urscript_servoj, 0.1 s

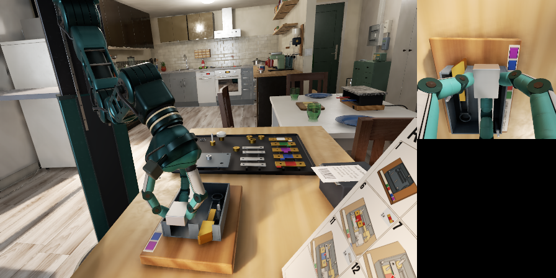R joints 0 37 76 9 -73 164, 641 9 887, 2 -3 -100, -97 -26 -1, 33, tips 0 -26 151, 22 13 151, -19 11 150. Torso joints 663. Base. Camera 1003 -149 1154, -79 52 -33, 57 82 -7
servoj([0.0055, 0.6475, 1.3269, 0.1567, -1.2828, 2.8702])
rq_move(198)
set_thumb([0.000, -0.026, 0.151])
set_index([0.022, 0.013, 0.151])
set_middle([-0.019, 0.011, 0.150])
set_torso([0.663])
set_base([0.000, 0.000, 0.0000])

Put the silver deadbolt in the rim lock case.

servoj([0.0100, 0.6532, 1.3213, 0.1592, -1.2919, 2.8788])
rq_move(225)
set_thumb([0.001, 0.007, 0.132])
set_index([-0.013, -0.018, 0.119])
set_middle([0.002, -0.001, 0.138])
